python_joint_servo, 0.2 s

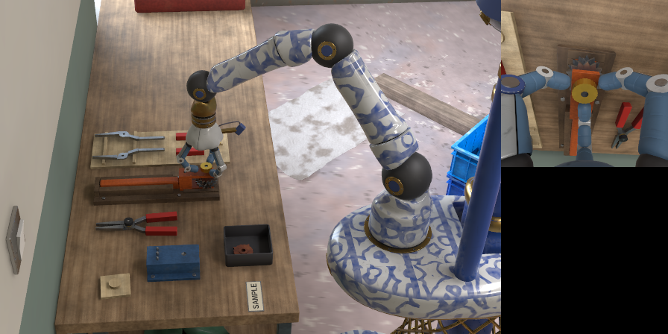R joints 45 35 27 91 -18 59 -80, 507 -221 65, -1 1 -100, 40 92 0, 38, tips 0 -27 133, 23 14 132, -23 13 132. Torso joints 503. Base. Camera 545 1408 1375, -7 -78 -62, -100 8 1
arm.servo_j([0.792, 0.617, 0.470, 1.590, -0.309, 1.022, -1.394])
arm.gripper.move(0.038)
arm.move_thumb(0.000, -0.027, 0.133)
arm.move_index(0.023, 0.014, 0.132)
arm.move_middle(-0.023, 0.013, 0.132)
torso.move(0.503)
base.move(0.000, 0.000, 0.000)

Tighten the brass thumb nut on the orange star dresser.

arm.servo_j([0.863, 0.641, 0.574, 1.589, -0.378, 1.038, -1.812])
arm.move_thumb(0.000, -0.027, 0.132)
arm.move_index(0.024, 0.014, 0.132)
